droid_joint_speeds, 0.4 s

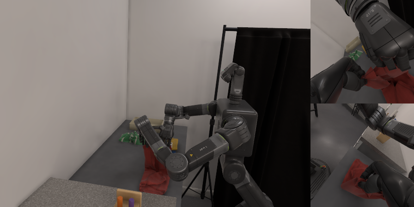R joints 72 19 -69 112 77 -81 2, 344 52 189, -1 -14 -99, 9 99 -14, 2, tips 13 39 125, 16 56 125, 4 56 125, -13 52 123, -27 52 110. L joints 62 31 -50 93 92 -76 -38, 470 51 189, 1 -14 -99, -4 99 -14, 1, tips 14 -35 125, 21 -51 126, 3 -51 127, -13 -47 121, -27 -49 110. Torso joints 314. Base. Camera 258 1221 760, 15 -96 -26, -98 -17 6

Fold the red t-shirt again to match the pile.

[0.02, -0.23, -0.09, -0.20, -0.09, 0.01, 0.04, 1.00, 0.000, 0.000, 0.000, 0.000, 0.000, 0.000, 0.000, 0.000, 0.000, 0.000, 0.000, 0.000, 0.000, 0.000, 0.000, -0.10, 0.16, 0.09, 0.00, 0.12, -0.02, -0.19, 1.00, 0.000, 0.000, 0.000, 0.000, 0.000, 0.000, 0.000, 0.000, 0.000, 0.000, 0.000, 0.000, 0.000, 0.000, 0.000, 0.000, 0.000, 0.000, 0.000]
